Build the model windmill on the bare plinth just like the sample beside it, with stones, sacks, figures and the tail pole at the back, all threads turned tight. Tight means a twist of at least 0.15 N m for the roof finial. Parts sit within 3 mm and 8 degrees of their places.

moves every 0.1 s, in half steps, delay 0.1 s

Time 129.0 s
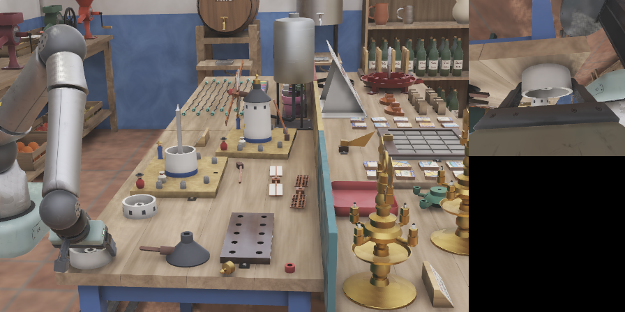C517 R413652574505574568400500507091e405539591

R500500500500500500490
hold
hold
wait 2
R503470510500494500500
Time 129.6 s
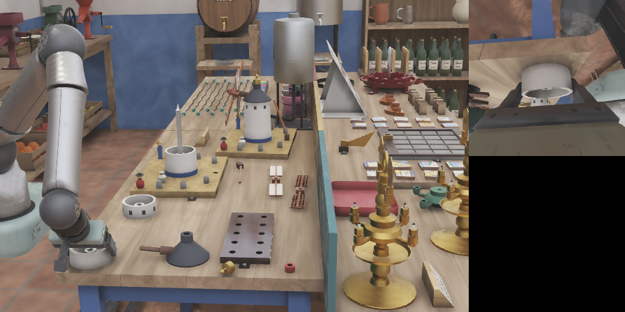C517 R413652574505573568400500507091e405539591

R507438525500488500500e477460544
R512424550500486500500e466450562
R518428569500484500500
R523430579500484500500
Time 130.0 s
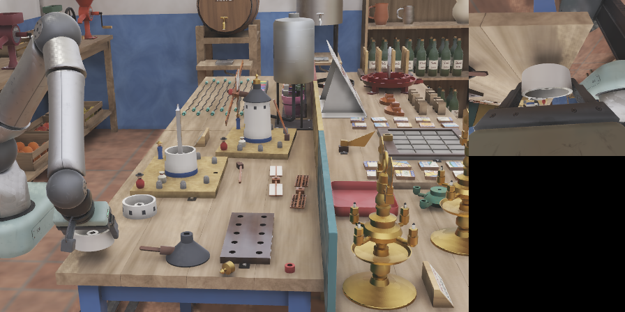C517 R415642580500574568400500500091e400531599

R524434583502486500500
R526438586502486500500
R526440588502486500500
R526442590500488500500
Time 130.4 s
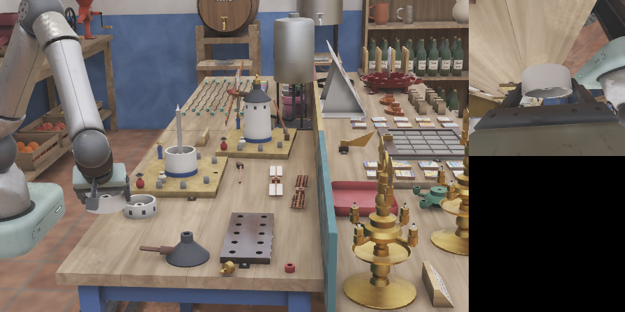C517 R420627598493574567401500489091e388521613

R528444590500488500500
R528446590502488500500
R528448590502488500500
R527450592502488500500
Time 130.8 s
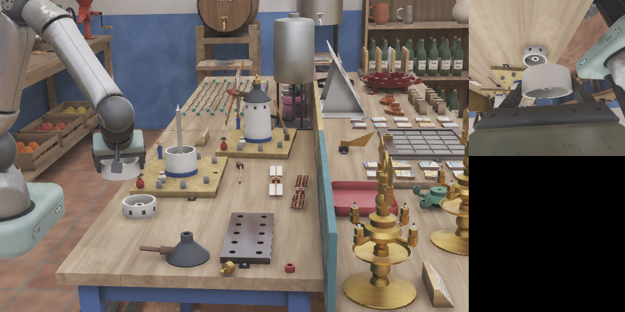C517 R426615618486574566402500479091e376515621

R529450592500488500500
R529452592500488500500
R529454594502488500500
R529458594502488500500
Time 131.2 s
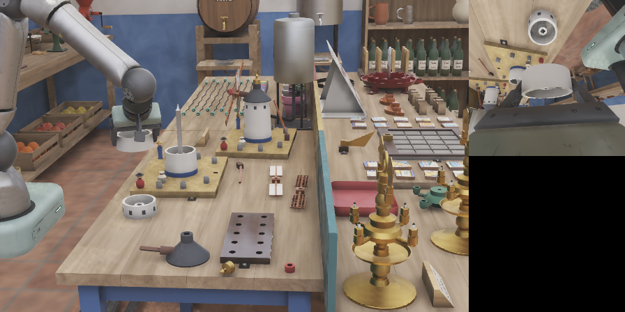C517 R432604639479574564405499470091e371514625

R529460596502488498500
R529462596500488498500
R531464596500488500500
R531468598502488500500
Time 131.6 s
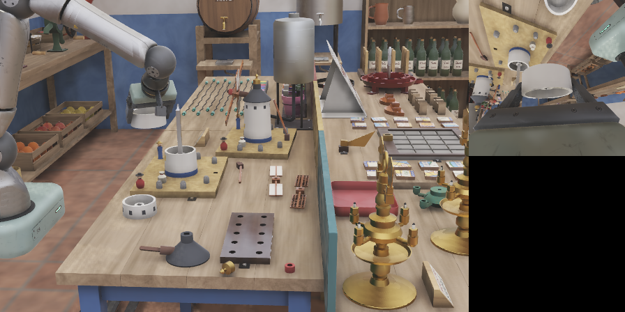C517 R439595660473574562408500461091e372514629

R530472600502488500500
R530476600500486500500e539518543
R530484600500484500500
R530494602502484500500
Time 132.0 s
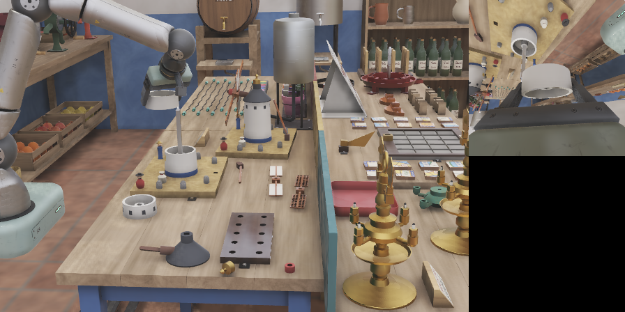C517 R446588685466574558413499450091e382519640

R531504596502482500500
R523522579502482500500
R516534554500484498500
R507524525500490498500
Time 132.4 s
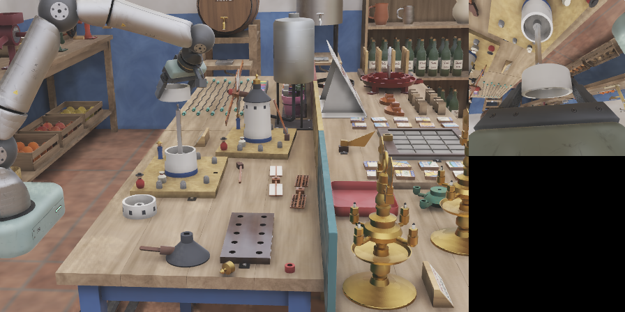C517 R451590702459573554420499440091e391525647

R503508508
hold
R500500498
hold
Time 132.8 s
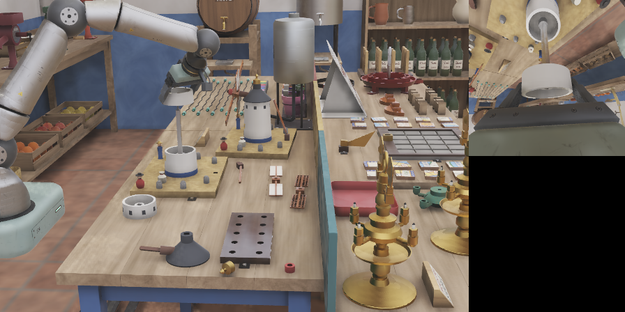C517 R453593706457574552423500437091e394527649

hold
hold
R498500496502498500500
R498502496
R500506498
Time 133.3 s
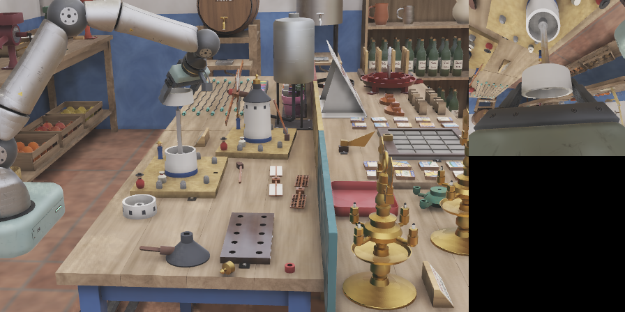C517 R452593705457573552423500436091e394527649

R500508500
R500510500
R500510500
R500510500
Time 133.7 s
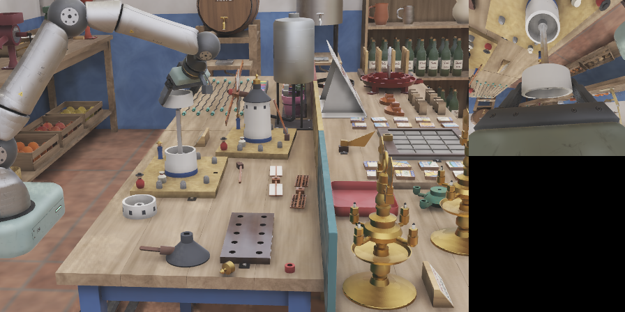C517 R452595705456573552423500436091e394527649

R500508500
R500508500
R500510500
R500510500
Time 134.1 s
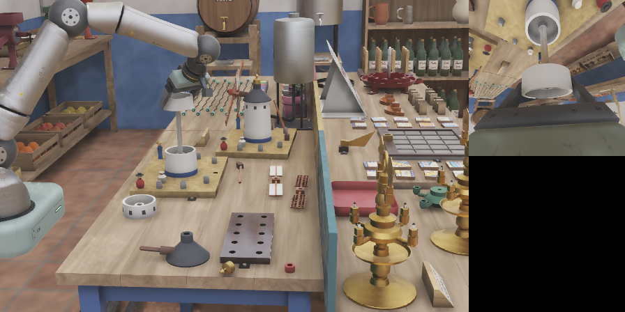C517 R452597705456573552423500436091e395528649

R500510500
R500510500
R500510500
R500510500
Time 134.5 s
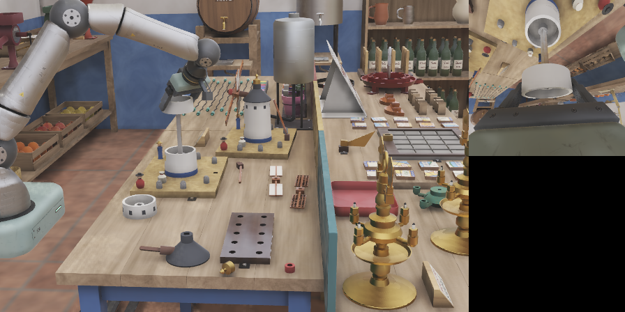C517 R452599705456573552423500436091e395528649

R500506500
hold
hold
R500520500
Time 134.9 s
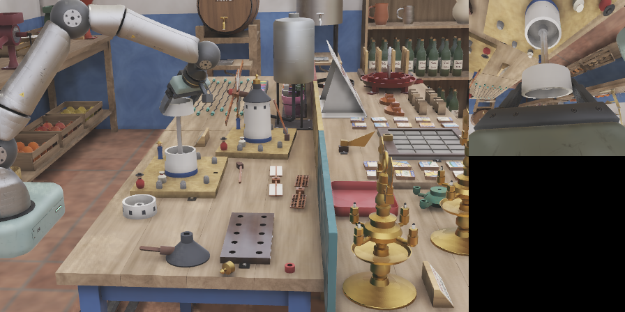C517 R452600705456573552423500436091e396529650

R500542500500502500500
R502558500
R500564500
R500568500
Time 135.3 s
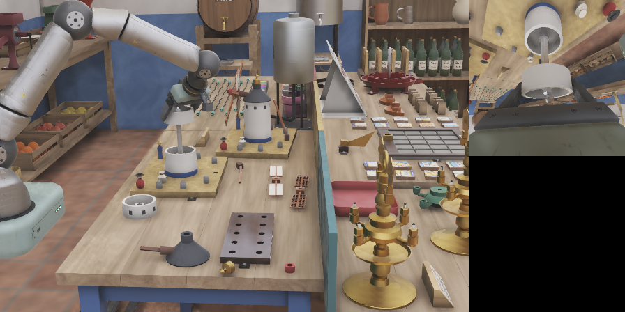C517 R452608705457573553423500437091e398530651

R500568500e520522517
R500562500
R500552500
R500540498
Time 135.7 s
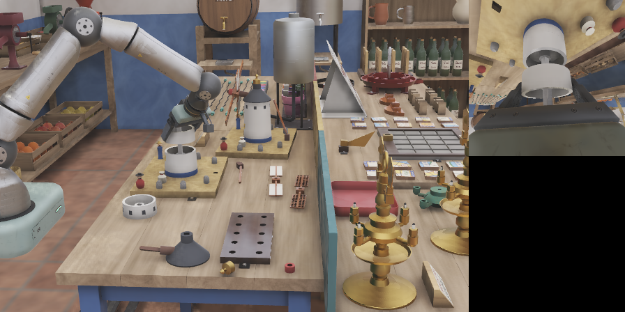C517 R452623705457573553423500437091e402535653

R500530500
R500516500
hold
hold
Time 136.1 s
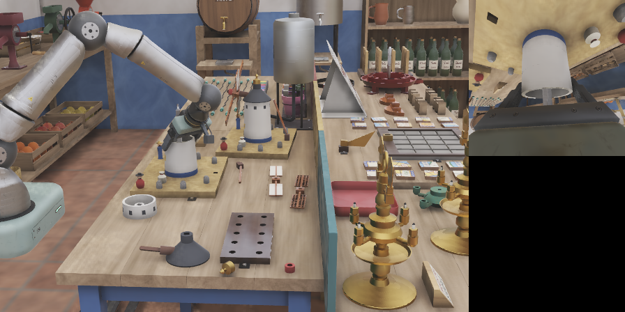C517 R452630705457573553423500436091e405537654

R500502500500500500514
hold
hold
hold
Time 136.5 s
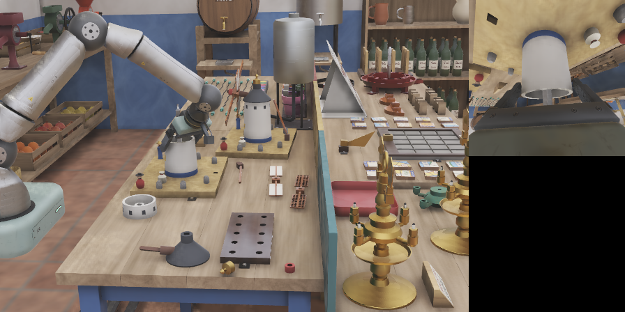C517 R452630705457573553423500437105e405537654

R502494496
R516472482
R531450461
R529444439
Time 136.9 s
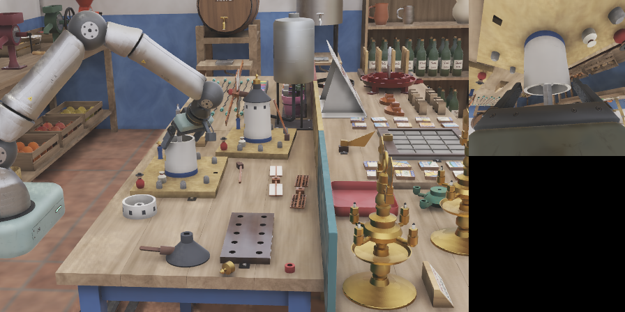C517 R456624701457573553423500437105e405536652

R519454424
R496482411500498500500
R475510404500498500505
R461524403
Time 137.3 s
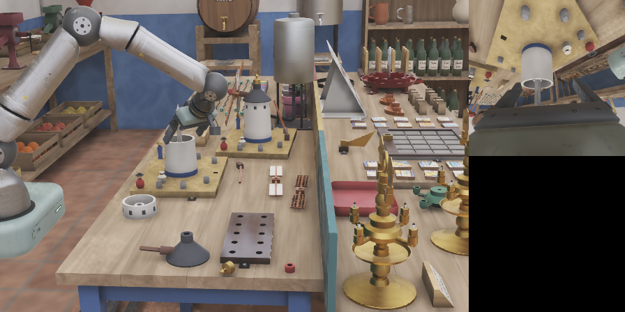C517 R456619685457573553423500436107e404533646

R459528404e487484474
R459532406
R457534408
R455536406498498500500
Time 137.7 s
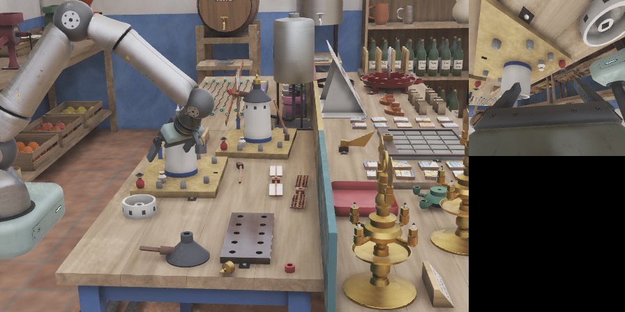C517 R447625664457573553423501436110e400529639

R457538408
R456542412500498502500
R455546418500498502500
R461552439
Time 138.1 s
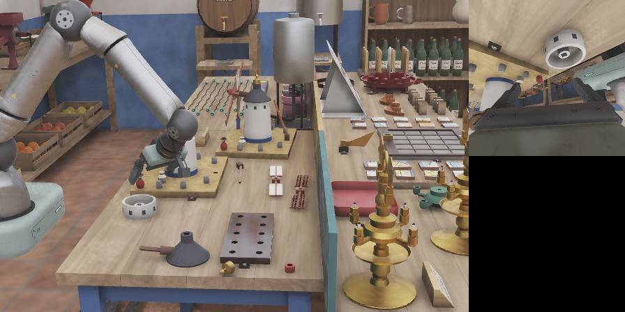C517 R437634644456573552424500435110e401528632

R468552464
R484534484
R495512495
hold
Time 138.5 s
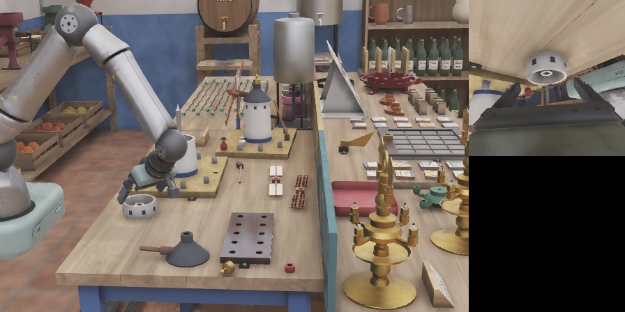C517 R432643637456573552424500435110e404531629

R500500500
R500500500
R498512504
R495524509500498500500
R495532511
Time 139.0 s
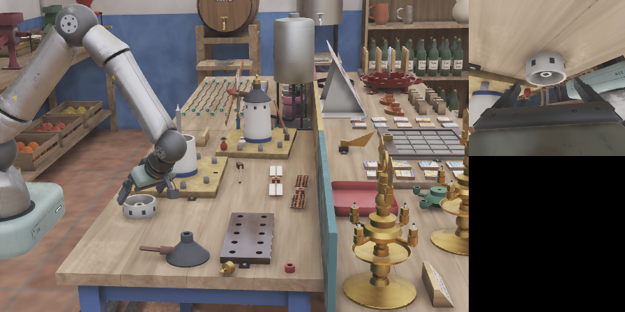C517 R432644637456573552424500435110e405531629

R493532509
R493528507
R495520505
R498510504
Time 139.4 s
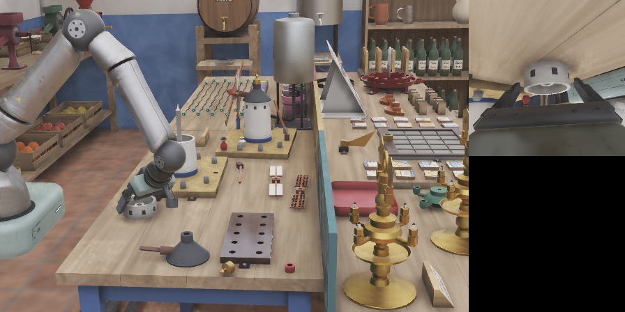C517 R430651639455573551425500434110e408534629

R498504500
hold
R500500500500500500460
R500500500500500500460
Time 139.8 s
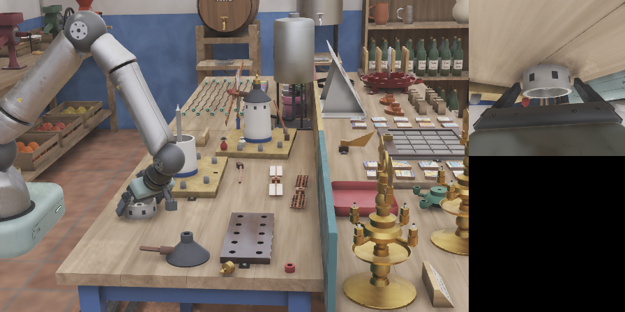C517 R430652640455573551425500434110e409535629

R500500500500500500460
R500500500500500500460
R500500500500500500490
R500500500500500500490
R500500500500500500490
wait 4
R502470504500498500500
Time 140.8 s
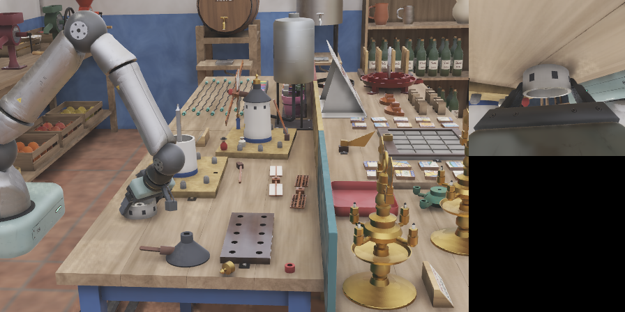C517 R430652640455573551425500434088e409535629

R505438513500496500500e462468514
R509420527498494500500
R513416542500492500500
R516414550500492500500
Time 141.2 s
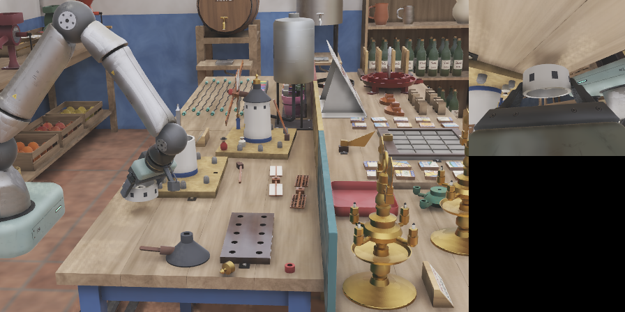C517 R431639644454574549427500432088e402529632

R518416554500494500500
R519420559502494500500
R521422561502494500500
R523424563500494502500
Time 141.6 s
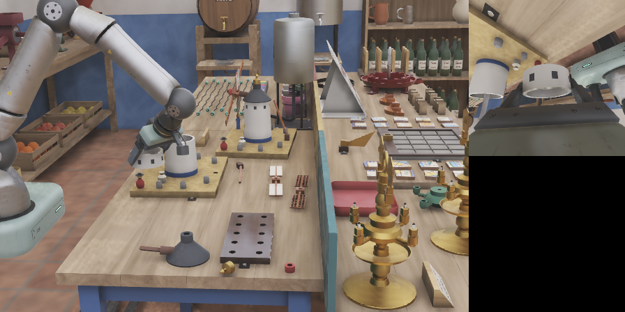C517 R436618658451574547431500428088e391522635

R522426565500494502500
R522428567502494500500
R522430569502494500500
R524434571500492500500
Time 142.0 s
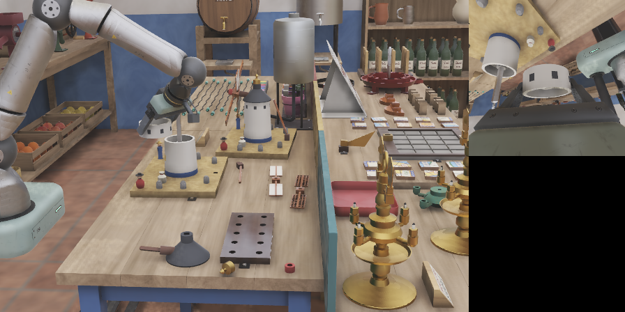C517 R440604671449573544434500425088e389522638

R525438574500492500500
R527442578502494500500
R527450582502492500500
R528466586502490500500
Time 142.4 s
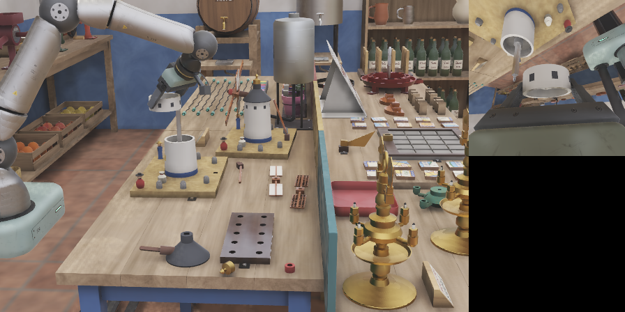C517 R446591687446573541439500421088e392524643

R530484586502490500500e539540547
R522512567500490500500
R513534542500492500500
R508526517
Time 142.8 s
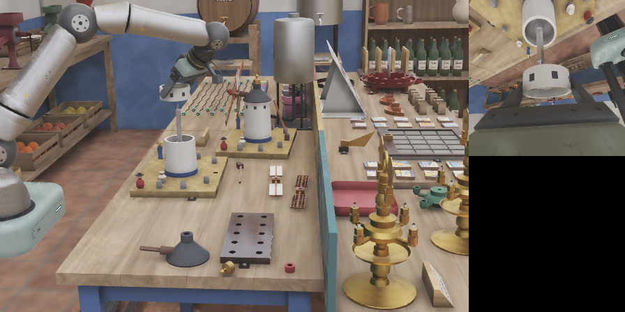C517 R451591704443573536446499416088e401533653

hold
hold
R500500500
hold
R500500500500498500500
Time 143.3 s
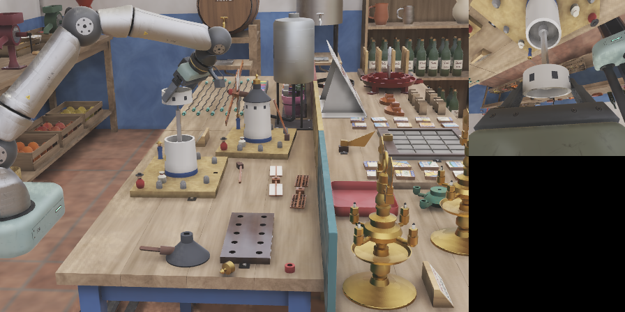C517 R452592705443573537446500416088e401534653

R500502498502498500500
R500506498
R500508498
R500510500
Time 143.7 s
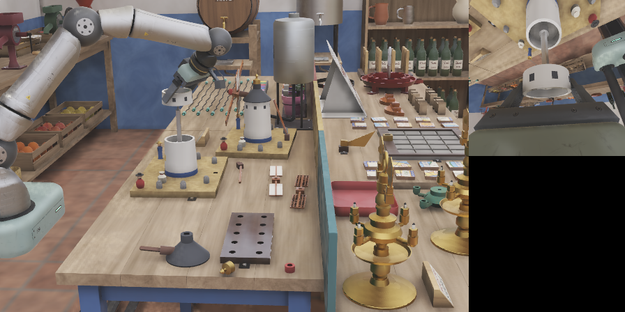C517 R452593705442573537447500415088e402534653

R500510500
R500510500
R500510500
R500510500
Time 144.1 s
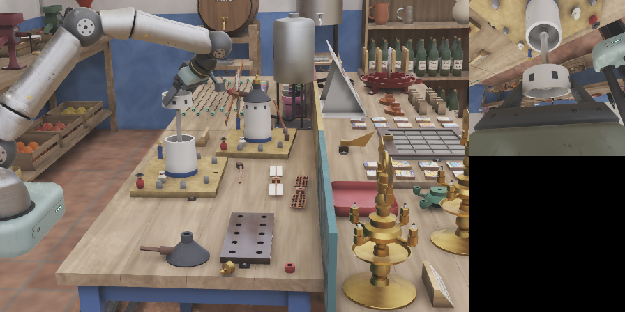C517 R452595705442573537447500415088e402535653

R500510500
R500510500
R500510500
R500510500
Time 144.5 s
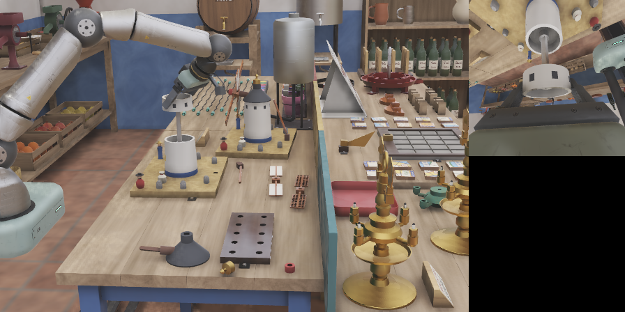C517 R452597705442573537447500415088e402535654

R500510500
R500510500
R500512500
R500508500
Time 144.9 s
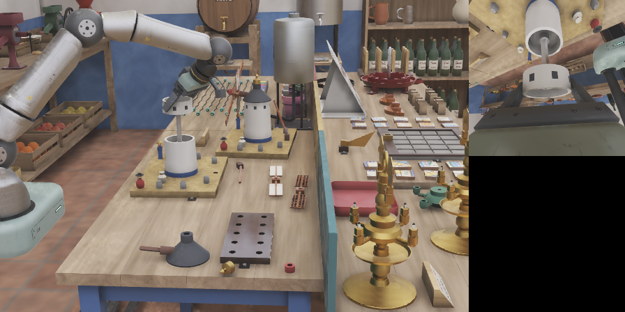C517 R452599705442573537447500415088e403535654

R500502500
hold
hold
R500518500
R500538500500500502500
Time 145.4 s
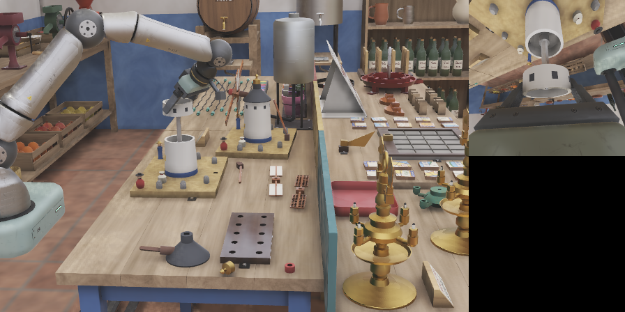C517 R452600705442573537447500415088e403536654

R500554500
R500558500
R500556500
R500548500
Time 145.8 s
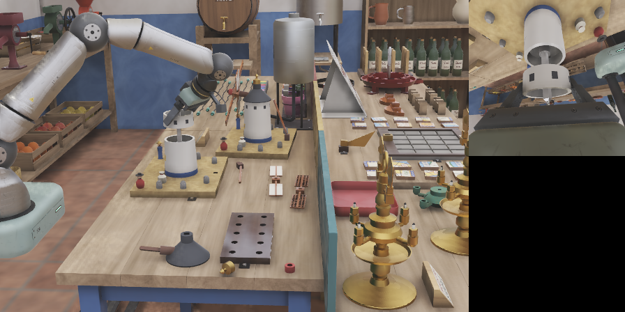C517 R452611705441572537447500415088e406538655

R500538500
R500528500
R500514500
R500504500
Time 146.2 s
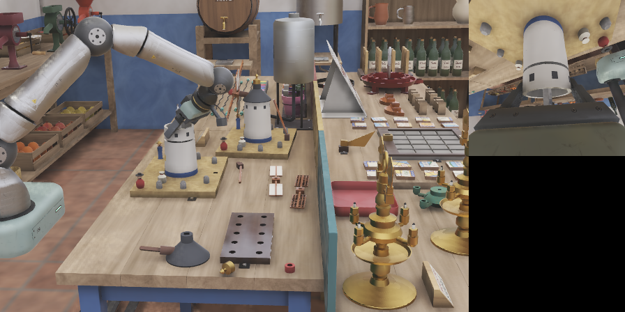C517 R452620705442572537447500415088e408541656

hold
hold
R500500500500500500514
hold
hold
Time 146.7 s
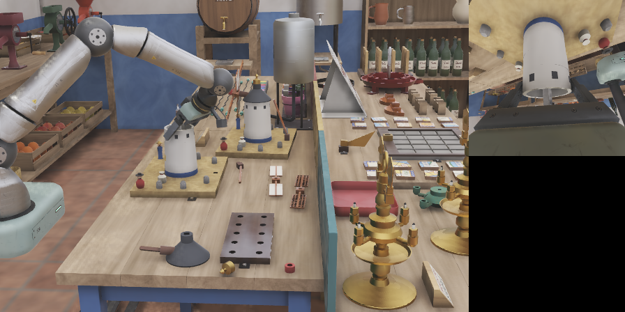C517 R452620705442573537447500415102e408541656

hold
R511486493
R531462479
R543448463500498496500
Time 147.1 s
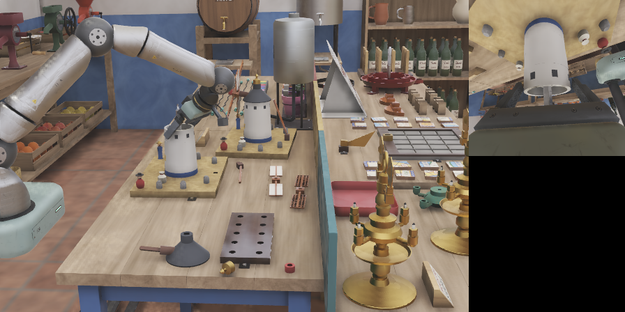C517 R454618704442573537447500415102e408541656

R547450447501494488500
R539466430500488482500
R527490409499486478500
R514506397499484478460
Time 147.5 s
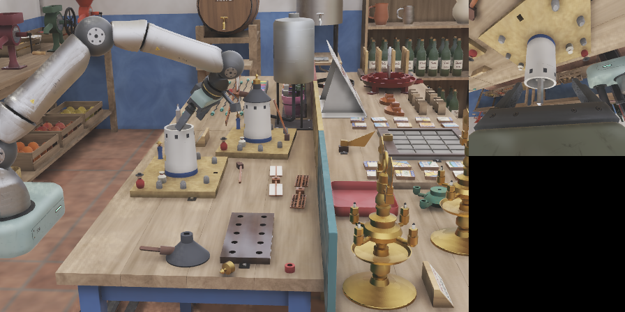C517 R463609690447578533452505412102e409540651

R509514392498484480460e479472471
R507518394498486482460e481476472
R505520394498486482483e482478468
R505520392498488482500e484480468
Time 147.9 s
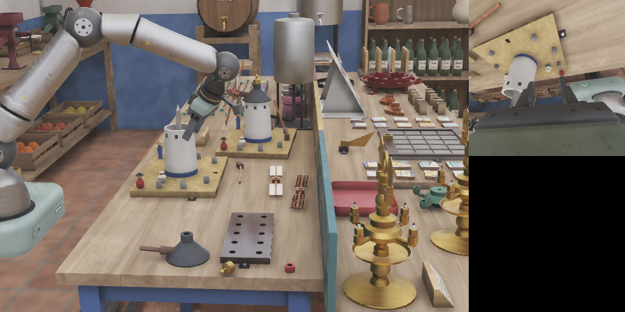C517 R465612667457586527464511408044e405534644

R504520396498488484500
R502520396496486483500
R503522394496486485500
R502522396496488485500
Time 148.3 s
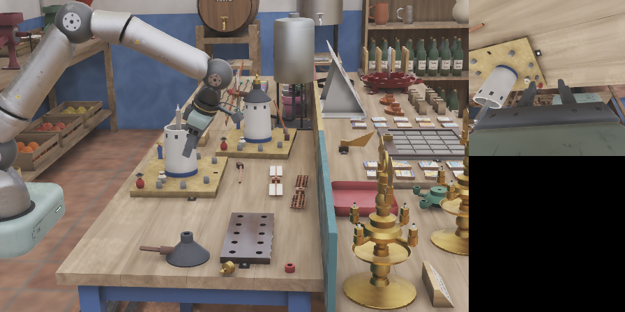C517 R465617643466591522475514404044e402530636

R502524396496488485500
R500522395496486485500
R502522396496486485500
R502524396496486485500
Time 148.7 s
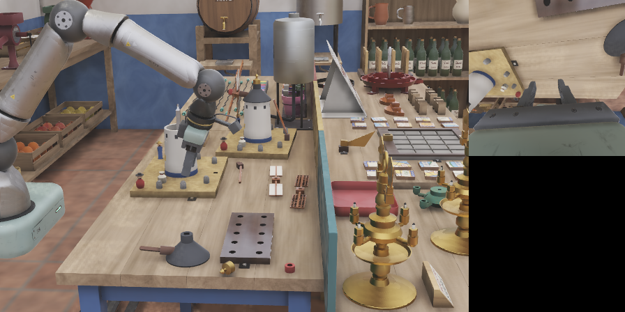C517 R466622620474595517486513402044e401528629

R502524396494486485500
R503526394494486483500
R502526396494484483500
R502530396492482485500
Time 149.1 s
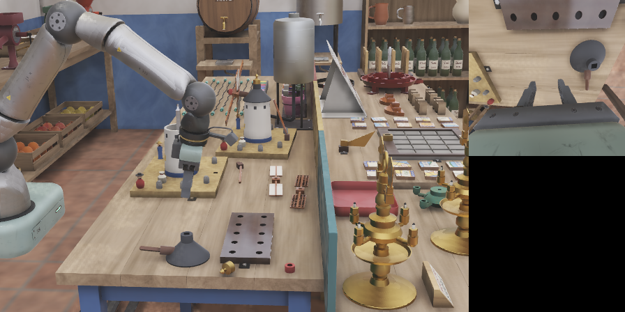C517 R466628597484598511498511401044e401528621

R504534398492482483500
R505540410490482483500e507508473
R505544428490482483500e508508481
R505536458492484485500
